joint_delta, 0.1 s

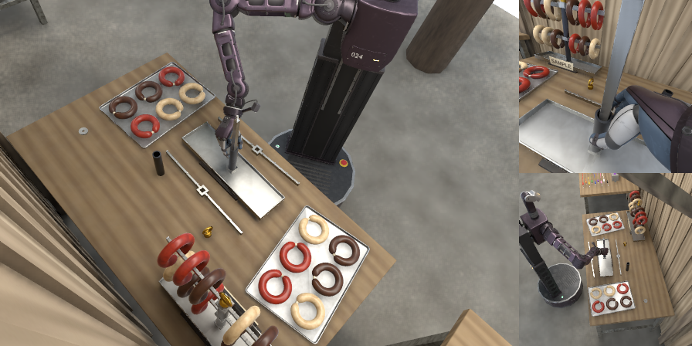R joints 41 85 -82 113 1 -28 131, 430 -341 133, 29 42 -86, 84 -54 2, 27, tips 13 12 104, 13 66 105, 5 36 62, -8 34 55, -18 33 49. Torso joints 707. Base. Camera 1097 -230 1158, -51 -1 -86, -22 97 12

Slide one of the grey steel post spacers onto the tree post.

R499502500499499503501501t500500500m501501501r500500501l501500501 B500500500
